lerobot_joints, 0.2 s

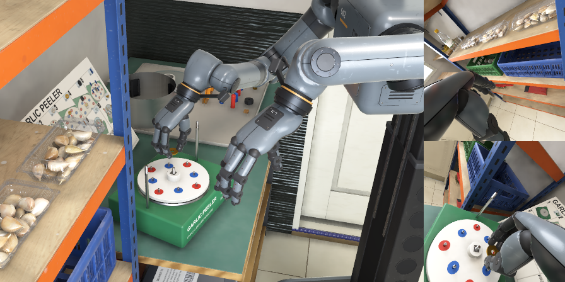R joints 27 21 -43 108 21 -76 25, 545 11 164, -1 0 -100, 84 54 -1, 19, tips 17 28 123, 25 63 125, 6 64 124, -13 42 57. L joints 66 134 -66 123 -88 56 -134, 428 431 384, 0 0 -100, -87 -50 1, 96, tips 17 13 122, 29 -106 123, 6 -107 125, -18 -107 121. Torso joints 743. Base. Camera 593 1201 958, -10 -83 -54, -99 10 3
{"right_j1.pos": 27.4, "right_j2.pos": 21.1, "right_j3.pos": -43.0, "right_j4.pos": 108.3, "right_j5.pos": 20.9, "right_j6.pos": -76.3, "right_j7.pos": 25.0, "right_grip.pos": 20, "right_thumb_x.pos": 16.9, "right_thumb_y.pos": 28.3, "right_thumb_z.pos": 123.5, "right_index_x.pos": 25.0, "right_index_y.pos": 63.4, "right_index_z.pos": 124.9, "right_middle_x.pos": 5.6, "right_middle_y.pos": 63.9, "right_middle_z.pos": 124.5, "right_ring_x.pos": -13.5, "right_ring_y.pos": 42.1, "right_ring_z.pos": 56.6, "left_j1.pos": 65.5, "left_j2.pos": 133.9, "left_j3.pos": -65.7, "left_j4.pos": 123.0, "left_j5.pos": -88.3, "left_j6.pos": 55.6, "left_j7.pos": -134.0, "left_grip.pos": 100, "left_thumb_x.pos": 16.9, "left_thumb_y.pos": 12.6, "left_thumb_z.pos": 122.0, "left_index_x.pos": 29.1, "left_index_y.pos": -106.0, "left_index_z.pos": 123.5, "left_middle_x.pos": 5.6, "left_middle_y.pos": -106.9, "left_middle_z.pos": 124.6, "left_ring_x.pos": -18.0, "left_ring_y.pos": -107.0, "left_ring_z.pos": 121.0, "t1.pos": 742.5, "forward.pos": 0.0, "left.pos": 0.0, "turn_left.pos": 0.0}

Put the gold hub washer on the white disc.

{"right_j1.pos": 27.8, "right_j2.pos": 18.5, "right_j3.pos": -45.4, "right_j4.pos": 104.9, "right_j5.pos": 18.0, "right_j6.pos": -74.3, "right_j7.pos": 26.9, "right_grip.pos": 5, "right_thumb_x.pos": 18.6, "right_thumb_y.pos": 41.1, "right_thumb_z.pos": 119.7, "right_index_x.pos": 24.0, "right_index_y.pos": 56.0, "right_index_z.pos": 122.8, "right_middle_x.pos": 5.6, "right_middle_y.pos": 58.4, "right_middle_z.pos": 122.5, "right_ring_x.pos": -13.3, "right_ring_y.pos": 41.8, "right_ring_z.pos": 56.9, "left_j1.pos": 65.5, "left_j2.pos": 133.8, "left_j3.pos": -65.6, "left_j4.pos": 123.0, "left_j5.pos": -88.3, "left_j6.pos": 55.7, "left_j7.pos": -133.9, "left_grip.pos": 100, "left_thumb_x.pos": 16.8, "left_thumb_y.pos": 12.6, "left_thumb_z.pos": 122.0, "left_index_x.pos": 29.1, "left_index_y.pos": -106.0, "left_index_z.pos": 123.5, "left_middle_x.pos": 5.6, "left_middle_y.pos": -106.9, "left_middle_z.pos": 124.6, "left_ring_x.pos": -18.0, "left_ring_y.pos": -107.0, "left_ring_z.pos": 121.0, "t1.pos": 742.6, "forward.pos": 0.0, "left.pos": 0.0, "turn_left.pos": 0.0}
